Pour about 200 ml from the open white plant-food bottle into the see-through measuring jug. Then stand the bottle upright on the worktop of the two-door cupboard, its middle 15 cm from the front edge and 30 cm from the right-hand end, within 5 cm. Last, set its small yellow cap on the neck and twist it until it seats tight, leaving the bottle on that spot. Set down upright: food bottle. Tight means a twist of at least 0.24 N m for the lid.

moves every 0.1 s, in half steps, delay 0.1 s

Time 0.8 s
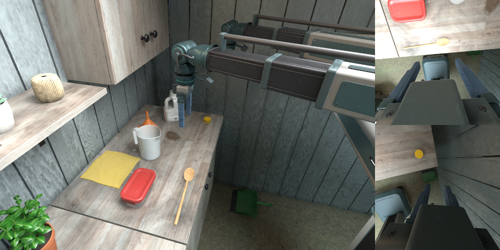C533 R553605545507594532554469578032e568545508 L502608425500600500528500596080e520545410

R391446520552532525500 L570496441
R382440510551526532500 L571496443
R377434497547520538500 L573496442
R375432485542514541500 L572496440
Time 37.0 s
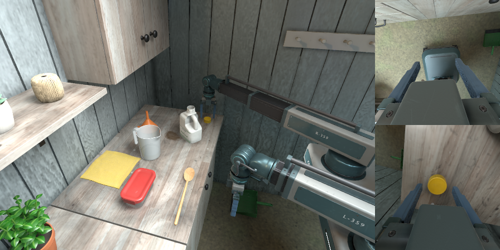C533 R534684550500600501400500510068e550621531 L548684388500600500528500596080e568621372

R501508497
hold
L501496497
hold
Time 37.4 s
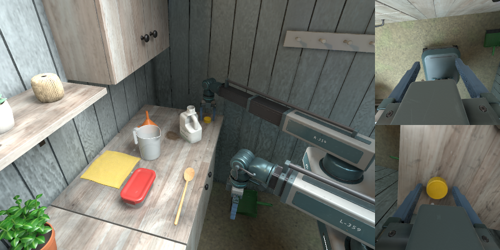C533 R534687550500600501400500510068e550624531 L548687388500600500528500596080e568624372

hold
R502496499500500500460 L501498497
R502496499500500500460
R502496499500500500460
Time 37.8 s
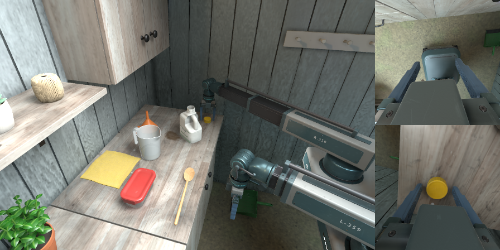C533 R534687550500600501400500510068e550625531 L548687388500600500528500596080e568625372

R501496497500500500460
R501496497500500500460
R501496497500500500490
R501496497500500500490
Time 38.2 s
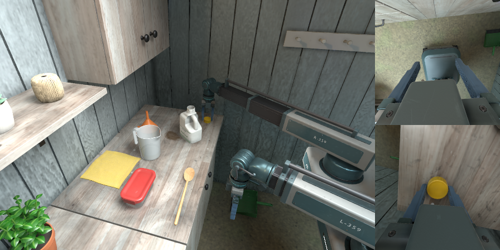C533 R534688550500600501400500510046e550625531 L548687388500600500528500596080e568625372

R502496499501500502490
hold
R502496499500500500500
R501496497
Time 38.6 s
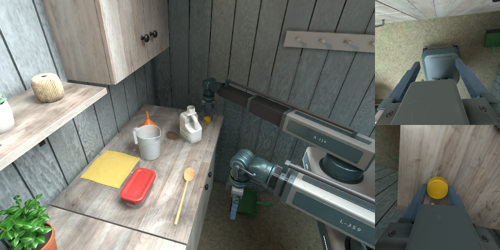C533 R534687550500600501400500510046e550625531 L548687388500600500528500596080e568625372

hold
hold
hold
R501494497 L502494499
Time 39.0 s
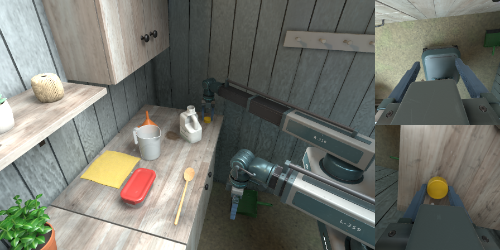C533 R534688550500600501400500510046e550625531 L548687388500600500528500596080e568625372

R501486497e500490500 L502486499e500490500
R501474497e500478500 L501476497e500478500
R502464499e500468500 L501466497e499468498
R502454499e500462500 L501456497e500462500
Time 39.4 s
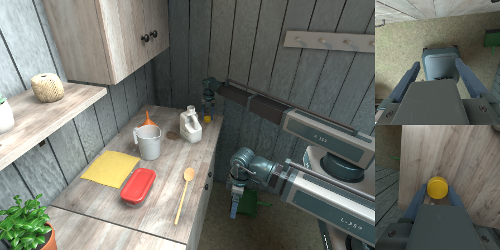C533 R534685550500600501400500510046e550622531 L548685388500600500528500596080e568622372

R502446499e500456500 L501448497e500456500
R501438497e500456500 L501440497e500456500
R501438497e502456499 L501440497e500456500
R501438497e502456499 L502440499e500456500
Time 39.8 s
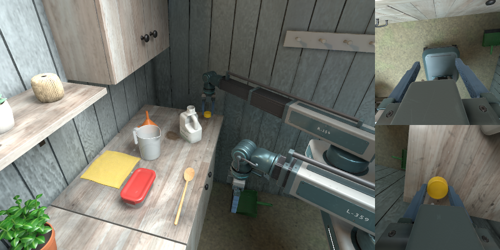C533 R534676550500600501400500510046e550613531 L548676388500600500528500596080e568613372

R501440497e500456500 L502442499e500456500
R503438497e500456500 L501438497e500456500
R503438497e500456500 L501440497e502456499
R502438499e500456500 L503440497e502456499
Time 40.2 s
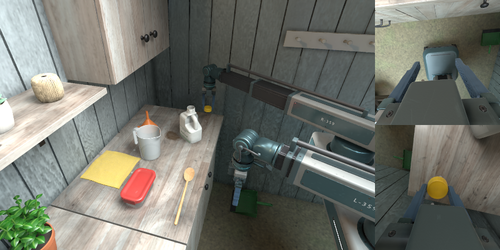C533 R534666550500600501400500510046e550603531 L548666388500600499528500596080e568603372

R502438499e500456500 L504440498e502456499
R502438499e500456500 L502440499e500456500
R501440497e500456500 L501442497e500456500
R501438497e500456500 L501440497e500456500
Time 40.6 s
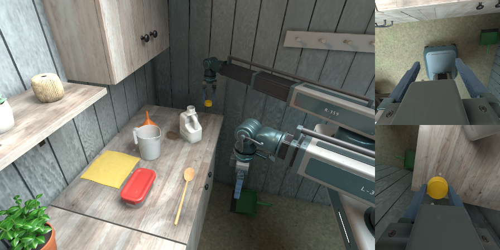C533 R534656550500600501400500510046e550593531 L548656388500600500528500596080e568593372

R501438497e500456500 L501438497e500456500
R501440497e500456500 L501440497e500456500
R501438497e500456500 L501440497e500456500
R503438497e500456500 L501440497e500456500
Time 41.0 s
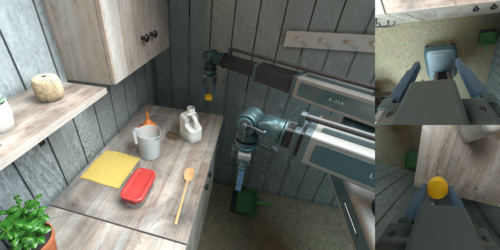C533 R534646550500600501400500510046e550583531 L548646388500600499528500596080e568583372

R503438497e500456500 L501440497e500456500
R501440497e500456500 L503440497e500456500
R502446499e500456500 L504446498e500456500
R502454499e500458500 L502456499e500458500
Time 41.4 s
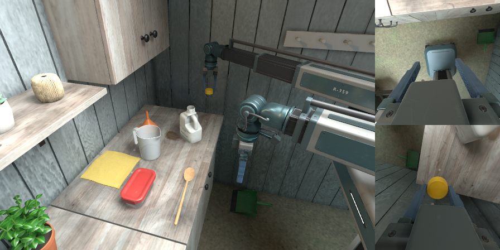C533 R534636550500600501400500510046e550573531 L548636388500600499528500596080e568573372

R501468497e500472500 L501470497e500472500
R501484497e500488500 L501486497e500488500
hold
hold
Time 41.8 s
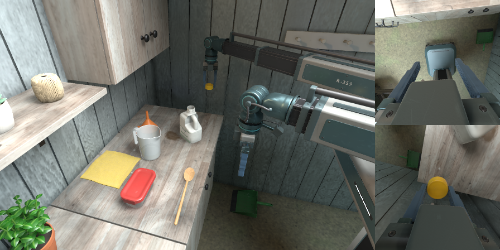C533 R534630550500600501400500510046e550567531 L548629388500600500528500596080e568567372

R490498482500494500500
R477496467500484500500
R461496447500476500500
R452496436500470500500
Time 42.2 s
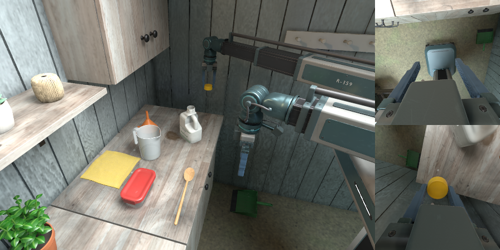C533 R531630547500600501400500504046e548567529 L548629388500600499528500596080e568567372

R449496428500466500500
R451496428500464500500
R454496424500466500500
R456496425500466500500
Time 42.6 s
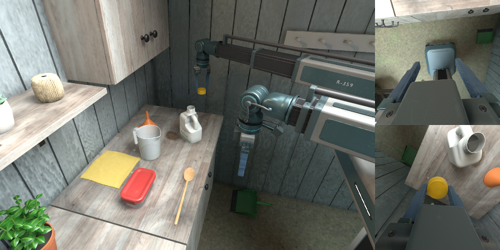C533 R521630533500600501402501480046e538567516 L548630388500600500528500596080e568567372

R458496424500466500500
R461498425498466501500
R467498434498470501500
R474498446501476502500
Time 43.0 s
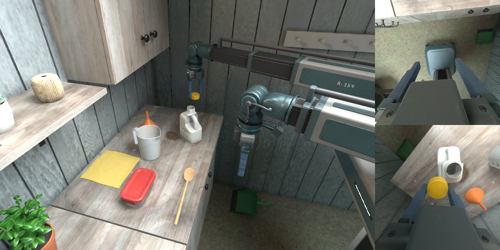C533 R511630517501600501410501456046e531567502 L548630388500600500528500596080e568567372

R482498458501482502500
R489498470500488500500
R495498483
R501498493500498500500
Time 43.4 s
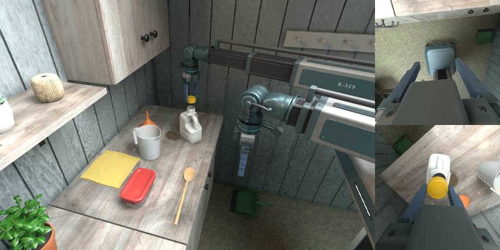C533 R506630508500600501418501443046e527567494 L548630388500600500528500596080e568567372

hold
hold
hold
R504498500
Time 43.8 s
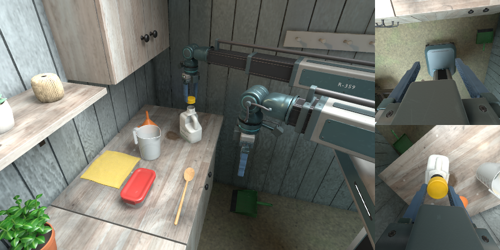C533 R506630507500600501418501442046e527567493 L548630388500600500528500596080e568567372

hold
hold
hold
R501502497 L501504497
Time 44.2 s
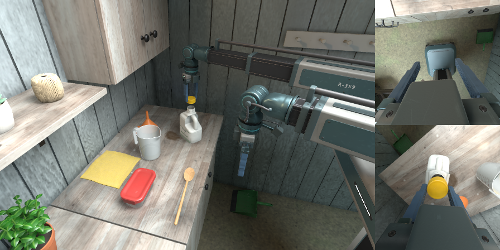C533 R507630507500600501418501442046e527567493 L548630388500600500528500596080e568567372

R501514497e500518500 L503516497e500518500
R501528497e500532500 L504530498e500532500
R502534499e500538500 L502536499e500538500
R504528498e500532500 L502528499e500532500
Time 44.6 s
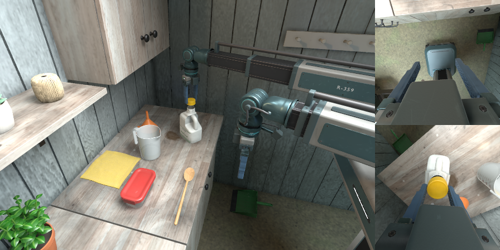C533 R507633507500600501418501442046e527570493 L548633388500600500528500596080e568570372

R504512498e500516500 L501514497e500516500
hold
hold
hold
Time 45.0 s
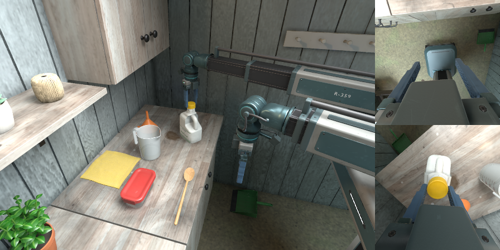C533 R507637507500600501418501442046e527575493 L548637388500600500528500596080e568575372

hold
hold
hold
R501498497 L504500498
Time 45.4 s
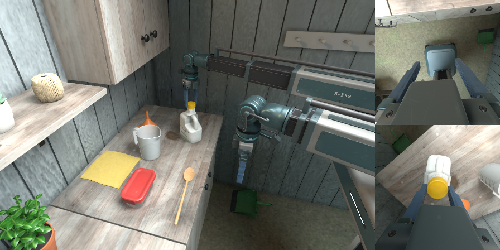C533 R507637507500600501418501442046e527574493 L548637388500600500528500596080e568574372

R501500497 L502502499
R501502497 L502504499
R502504499 L501504497
R502504499 L503506497
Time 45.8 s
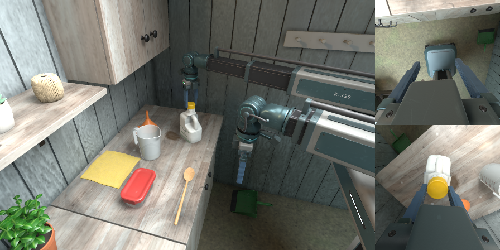C533 R507638507500600501418501442046e527575493 L548638388500600500528500596080e568575372

R504504498 L504506498
R503506497 L502506499
R501506497 L501508497
R502506499 L501508497
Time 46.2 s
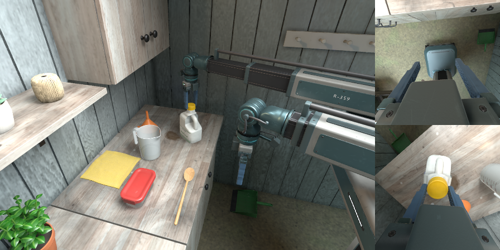C533 R507640507500600501418501442046e527577493 L548640388500600500528500596080e568577372

R502506499 L502506499
R504504498 L502506499
R501504497 L504506498
R502496499 L502498499
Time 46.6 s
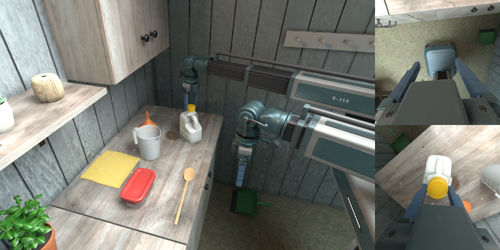C533 R507642507500600501418501442046e527579493 L548642388500600500528500596080e568579372

R501496497
hold
L503498497
hold
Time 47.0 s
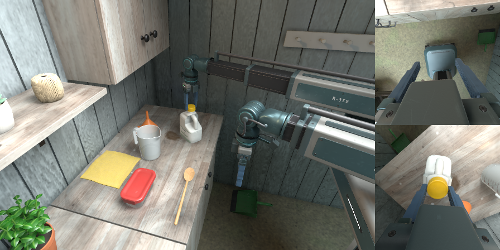C533 R507642507500600501418500442046e527579493 L548642388500600500528500596080e568579372

hold
R501498497
R501500497 L502500499
L502502499
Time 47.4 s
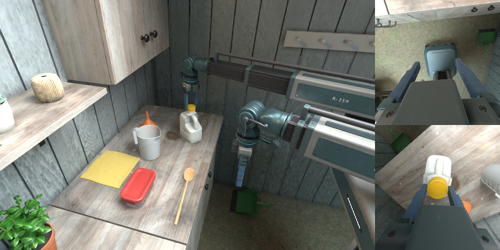C533 R507642507500600501418501442046e527579493 L548642388500600500528500596080e568579372

hold
hold
R501500497500516500500
R501500497500536500500
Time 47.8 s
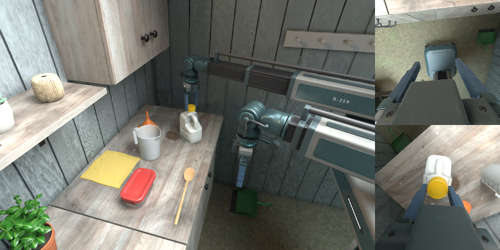C533 R507642507500600501418500442046e527579494 L549642388500600500528500596080e568579372

R501500497500558500500
R501500497500572500500
R501500497500580500500
R501500497500582500500
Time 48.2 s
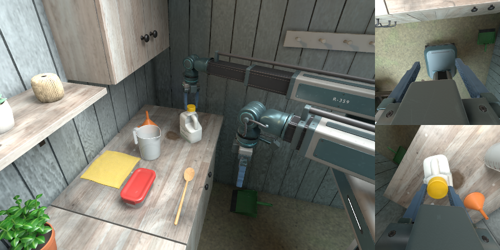C533 R507642507500600501403500477046e527579494 L549642388500600500528500596080e568579372

R501500497500582500500
R499500498500582500500
R499500498501582502500
R498498496501582502500
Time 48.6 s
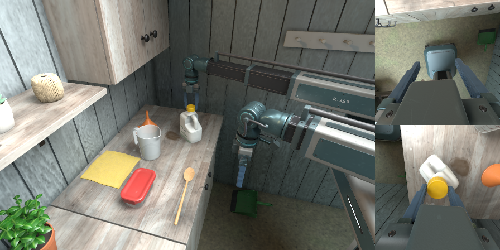C533 R507642507500600501407500536046e527579494 L549642388500600500528500596080e568579372

R498498496501582502500
R498498496501580502500
R499498498501580502500
R499498498501580502500
